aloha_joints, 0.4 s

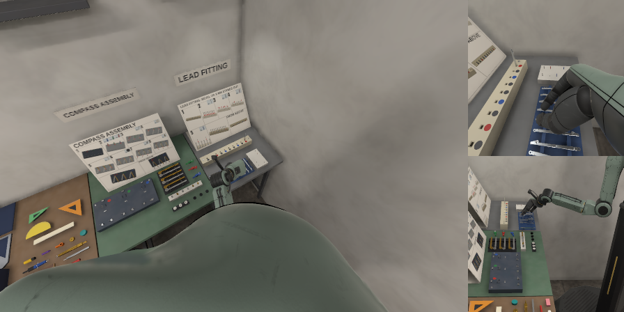R joints -26 -5 104 -31 -64 99, 573 152 860, 45 39 -80, 59 -81 -7, 0, tips 20 42 149, 21 70 150, 8 52 89, -13 48 79. Torso joints 721. Base. Head 14 56. Camera 98 18 1689, 54 14 -83, 25 -97 0
[-0.461, -0.095, 1.822, -0.550, -1.109, 1.733, 0.00, 0.020, 0.042, 0.149, 0.021, 0.070, 0.150, 0.008, 0.052, 0.089, -0.013, 0.048, 0.079, 0.721, 0.000, 0.000, 0.000, 0.250, 0.980]

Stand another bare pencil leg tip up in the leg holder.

[-0.639, -0.106, 1.864, -0.610, -1.404, 1.752, 0.01, 0.019, 0.042, 0.149, 0.021, 0.070, 0.150, 0.008, 0.052, 0.089, -0.013, 0.048, 0.079, 0.721, 0.000, 0.000, 0.000, 0.250, 0.980]
